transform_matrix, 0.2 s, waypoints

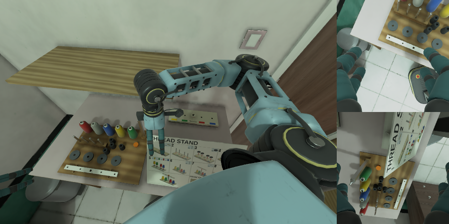R 336 -110 325, 1 0 -100, -90 43 0, 112, tips 19 -82 121, 19 82 121, -19 82 121, -19 -82 121. L 424 372 302, 48 -13 -86, -26 -96 0, 93, tips 19 54 131, 19 -55 131, -19 -55 131, -19 55 131. Base. Head -30 52. Camera 119 -35 738, 53 -31 -79, -50 -87 0
right matrix: -0.430 -0.903 0.007 0.336 -0.903 0.430 0.005 -0.110 -0.007 -0.004 -1.000 0.325; gripper: 0.112; thumb: 0.019 -0.082 0.121; index: 0.019 0.082 0.121; middle: -0.019 0.082 0.121; ring: -0.019 -0.082 0.121
left matrix: 0.835 -0.262 0.484 0.424 -0.227 -0.965 -0.132 0.372 0.502 0.001 -0.865 0.302; gripper: 0.093; thumb: 0.019 0.054 0.131; index: 0.019 -0.055 0.131; middle: -0.019 -0.055 0.131; ring: -0.019 0.055 0.131
base: 0.000 0.000 0.000
head: -0.525 0.907

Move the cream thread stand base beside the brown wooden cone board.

right matrix: -0.511 -0.859 0.004 0.312 -0.859 0.511 0.000 -0.191 -0.002 -0.004 -1.000 0.325; thumb: 0.019 -0.073 0.125; index: 0.019 0.069 0.127; middle: -0.019 0.069 0.127; ring: -0.019 -0.069 0.127
left matrix: 0.835 -0.262 0.485 0.423 -0.227 -0.965 -0.131 0.371 0.502 -0.001 -0.865 0.303; gripper: 0.074; thumb: 0.019 0.043 0.131; index: 0.019 -0.044 0.131; middle: -0.019 -0.044 0.131; ring: -0.019 0.044 0.131
